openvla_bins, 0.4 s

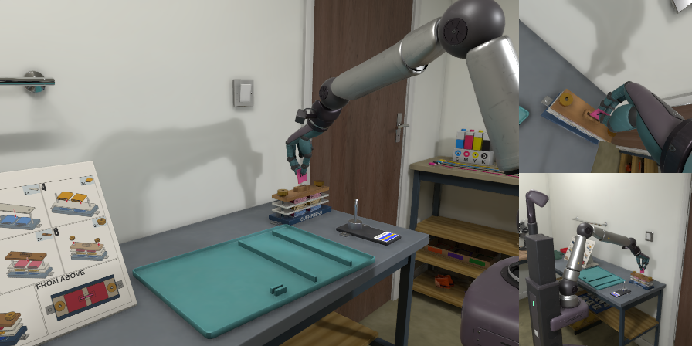R 114 -9 1110, 10 95 30, -70 -15 70, 0, tips 15 40 124, 24 54 125, 6 54 125, -10 43 56, -22 42 51. Base. Camera 355, 0 -98 -21

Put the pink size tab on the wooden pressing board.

128 134 128 137 128 139 0 128 128 128 128 128 128 128 128 128 128 128 128 128 128 128 128 128 128
